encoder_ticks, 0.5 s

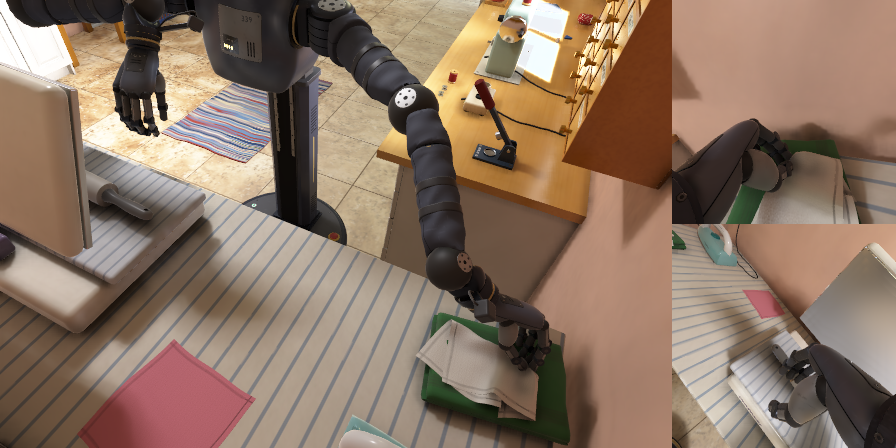R joints 96 23 -78 119 65 -90 75, 450 21 232, 0 0 -100, 94 35 0, 40, tips 15 19 124, 21 74 125, 4 75 126, -13 75 122, -28 77 109. L joints 84 57 -123 32 59 -57 132, 524 829 62, 33 42 -85, 53 -82 -20, 0, tips 16 -42 122, 20 -56 124, 4 -58 124, -13 -54 122, -28 -57 109. Torso joints 656. Camera 956 652 723, -63 -27 -73, -44 90 4
3136,2309,1158,3406,2792,1023,2897,40,15,19,124,21,74,125,4,75,126,-13,75,122,-28,77,109,3003,2698,651,2412,2716,1404,3548,0,16,-42,122,20,-56,124,4,-58,124,-13,-54,122,-28,-57,109,656

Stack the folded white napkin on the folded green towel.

3138,2309,1160,3405,2794,1022,2896,40,15,19,124,21,74,125,4,75,125,-13,75,122,-28,77,109,3013,2734,665,2441,2717,1387,3554,0,16,-46,120,20,-53,123,4,-57,124,-13,-54,122,-28,-57,109,655
